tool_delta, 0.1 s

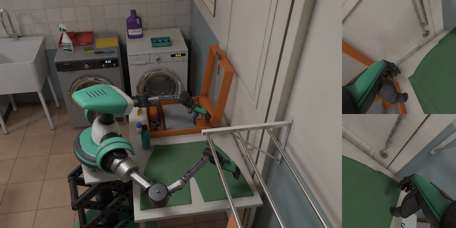R 290 1293 1115, 2 100 0, 99 -2 15, 59, tips 15 10 124, 21 84 126, 4 84 125, -12 84 122, -27 87 109. L 172 1228 1484, 3 100 0, -99 3 -14, 60, tips 15 -9 124, 21 -84 126, 4 -84 125, -12 -84 122, -27 -87 109. Base. Camera 1418, -1 62 79, 100 1 0

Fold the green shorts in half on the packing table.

R491531519499500500495t500502500i500499500m500497500r500497500l500495500 L504486530500500500490t500493499i500503500m500502500r500502500l500503500
